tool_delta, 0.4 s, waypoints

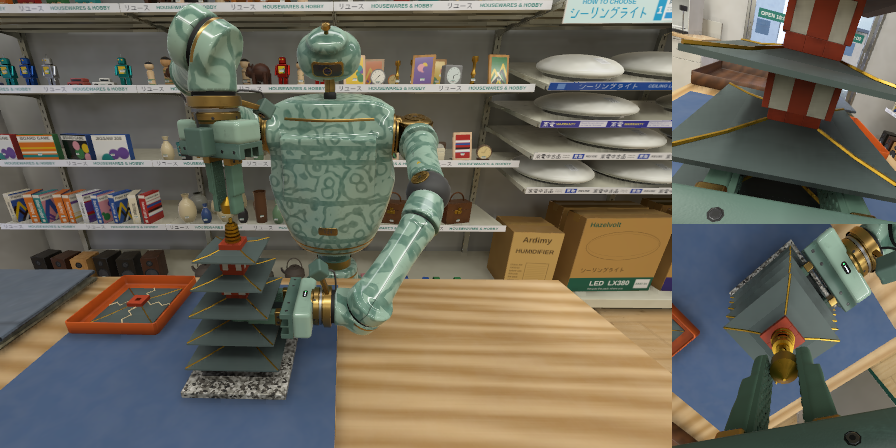R -162 144 458, 0 100 1, 90 0 -44, 21. L -159 326 459, -100 0 3, 3 0 100, 45. Base. Camera 459, 0 36 93, 100 0 0

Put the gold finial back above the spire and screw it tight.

R502499505500500500492 L500500500500499500490 B500500500
